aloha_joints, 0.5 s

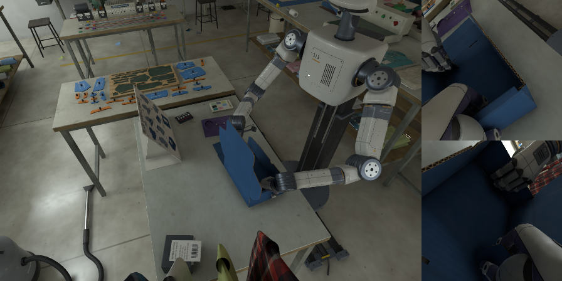R joints 26 18 -40 88 43 -59 -49, 552 -43 808, 30 -7 -95, 22 97 0, 0, tips 24 47 121, 20 58 125, 2 48 122, -12 46 119, -26 52 109. L joints 32 28 -34 78 67 -86 -76, 519 192 805, 3 15 -99, 14 98 15, 3, tips 16 -40 123, 21 -58 124, 3 -58 123, -12 -59 120, -27 -58 109. Torso joints 761. Base. Camera 1050 593 1799, -35 -61 -71, -85 52 -4
[0.560, 0.491, -0.599, 1.353, 1.164, -1.493, -1.333, 0.03, 0.016, -0.040, 0.123, 0.021, -0.058, 0.124, 0.003, -0.058, 0.123, -0.012, -0.059, 0.120, -0.027, -0.058, 0.109, 0.447, 0.314, -0.692, 1.537, 0.753, -1.028, -0.858, 0.00, 0.024, 0.047, 0.121, 0.020, 0.058, 0.125, 0.002, 0.048, 0.122, -0.012, 0.046, 0.119, -0.026, 0.052, 0.109, 0.761, 0.000, 0.000, 0.000]

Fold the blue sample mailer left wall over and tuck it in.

[0.570, 0.479, -0.640, 1.339, 1.088, -1.479, -1.301, 0.00, 0.021, -0.077, 0.100, 0.020, -0.037, 0.115, 0.004, -0.048, 0.119, -0.012, -0.056, 0.120, -0.027, -0.057, 0.109, 0.450, 0.308, -0.695, 1.503, 0.756, -1.024, -0.867, 0.00, 0.022, 0.081, 0.099, 0.019, 0.032, 0.114, 0.004, 0.041, 0.119, -0.012, 0.046, 0.119, -0.027, 0.052, 0.109, 0.760, 0.000, 0.000, 0.000]
